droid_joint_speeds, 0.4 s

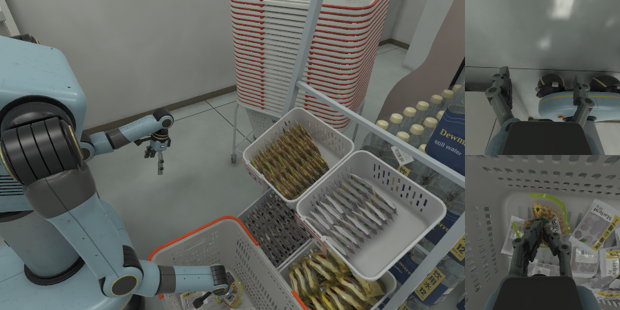R joints 26 10 52 28 -42 -24, 449 -304 43, 23 15 -96, 12 -99 -13, 3. L joints 29 0 95 0 -116 0, 421 241 264, -33 0 -95, 0 -100 0, 104. Torso joints 22. Camera 199 -746 1149, 40 64 -65, 85 -53 0

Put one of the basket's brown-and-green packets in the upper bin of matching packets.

[-0.36, 0.13, 0.88, -0.08, -0.47, 0.34, 0.99, 0.00, 0.00, 0.00, 0.00, 0.00, 0.00, 0.00, 0.000]
